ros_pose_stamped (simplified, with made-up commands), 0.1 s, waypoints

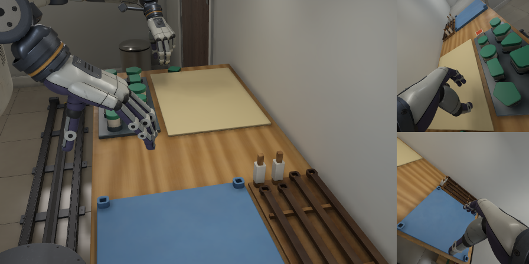R 371 -414 273, 0 0 -100, 100 0 0, 96, tips 15 -12 123, 21 106 124, 4 106 125, -13 107 122, -28 104 102. L 544 388 99, 0 0 -100, -29 96 0, 51, tips 15 -14 124, 23 -80 125, 6 -80 125, -10 -40 66, -21 -40 59. Base. Camera 397 -931 582, 18 84 -51, 98 -21 -1
right_pose: {position: {x: 0.3708, y: -0.4139, z: 0.2734}, orientation: {x: -0.707, y: -0.707, z: 0.000, w: 0.000}}
right_gripper: {position: 0.0960}
right_thumb: {thumb_x: 0.0150, thumb_y: -0.0120, thumb_z: 0.1231}
right_index: {index_x: 0.0211, index_y: 0.1057, index_z: 0.1242}
right_middle: {middle_x: 0.0040, middle_y: 0.1063, middle_z: 0.1253}
right_ring: {ring_x: -0.0125, ring_y: 0.1067, ring_z: 0.1216}
right_little: {little_x: -0.0281, little_y: 0.1044, little_z: 0.1022}
left_pose: {position: {x: 0.5440, y: 0.3875, z: 0.0988}, orientation: {x: 0.144, y: -0.990, z: 0.002, w: 0.000}}
left_gripper: {position: 0.0508}
left_thumb: {thumb_x: 0.0148, thumb_y: -0.0139, thumb_z: 0.1243}
left_index: {index_x: 0.0235, index_y: -0.0796, index_z: 0.1251}
left_middle: {middle_x: 0.0064, middle_y: -0.0798, middle_z: 0.1249}
left_ring: {ring_x: -0.0100, ring_y: -0.0403, ring_z: 0.0661}
left_little: {little_x: -0.0210, little_y: -0.0396, little_z: 0.0592}
base: {forward: 0.0000, left: 0.0000, turn_left: 0.000}

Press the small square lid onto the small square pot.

right_pose: {position: {x: 0.3710, y: -0.4138, z: 0.2727}, orientation: {x: -0.707, y: -0.707, z: 0.000, w: 0.000}}
left_pose: {position: {x: 0.5537, y: 0.4035, z: 0.0974}, orientation: {x: 0.194, y: -0.981, z: 0.000, w: 0.000}}
left_gripper: {position: 0.0509}
left_thumb: {thumb_x: 0.0149, thumb_y: -0.0136, thumb_z: 0.1243}
left_index: {index_x: 0.0235, index_y: -0.0798, index_z: 0.1251}
left_middle: {middle_x: 0.0064, middle_y: -0.0799, middle_z: 0.1248}
left_ring: {ring_x: -0.0101, ring_y: -0.0404, ring_z: 0.0648}
left_little: {little_x: -0.0215, little_y: -0.0396, little_z: 0.0585}
base: {forward: 0.0000, left: 0.0006, turn_left: 0.000}
